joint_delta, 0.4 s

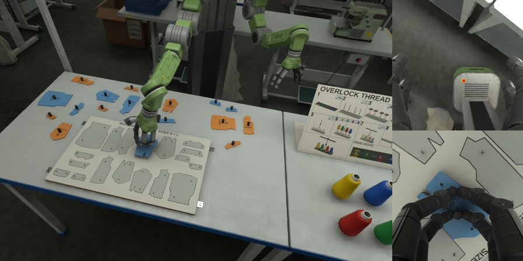R joints 33 53 28 6 142 89 -70, 608 -607 50, 7 -29 -96, -98 -22 0, 0, tips 18 -6 146, 18 7 146, -18 12 147, -18 -12 147. L joints 0 -26 71 80 116 153 -154, 467 194 85, 18 0 -98, 0 -100 0, 126, tips 18 74 147, 18 -74 147, -18 -74 147, -18 74 147. Torso joints 697. Base. Camera 1244 -649 826, -61 27 -75, 34 94 6

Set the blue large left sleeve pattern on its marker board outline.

R499489495524496506492500t500502499i500496498m500493498r500507498 L500498508496495505495500 T497 B500500500
